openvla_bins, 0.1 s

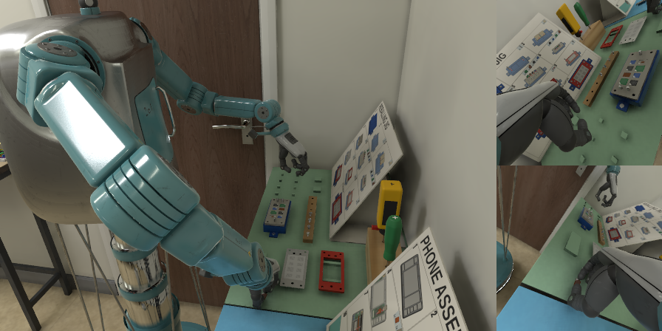R 37 298 807, 6 89 46, 45 -43 78, 4, tips 18 32 106, 18 59 108, 7 43 72. L 148 29 1160, 6 89 44, -79 -23 57, 8, tips 18 -31 106, 18 -64 108, 6 -43 74. Base. Camera 624, -6 -89 -45

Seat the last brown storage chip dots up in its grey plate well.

127 123 126 128 128 128 0 128 128 128 128 128 128 128 128 127 128 128 128 128 128 128 21 128 128 128 128 128 128 128 128 128 128 128 128
